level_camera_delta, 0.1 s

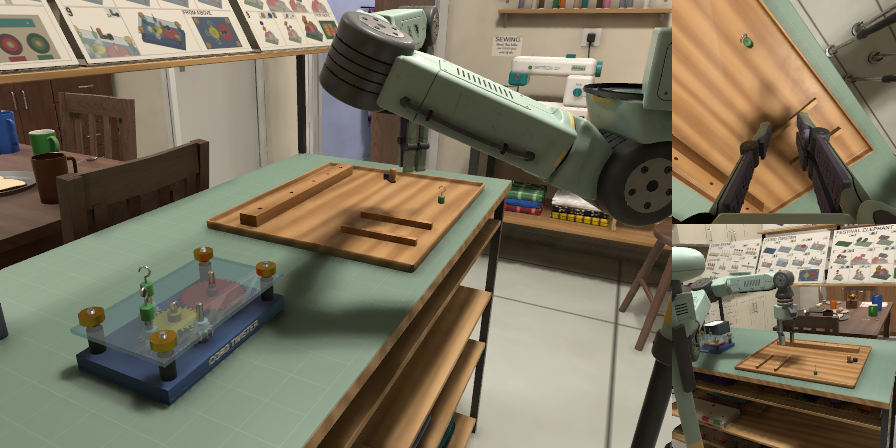R 144 254 1007, 0 100 -1, 35 0 -93, 32. Base. Camera 384, 0 36 93, 100 0 0

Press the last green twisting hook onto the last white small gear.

R539503543501502500500 B500500500
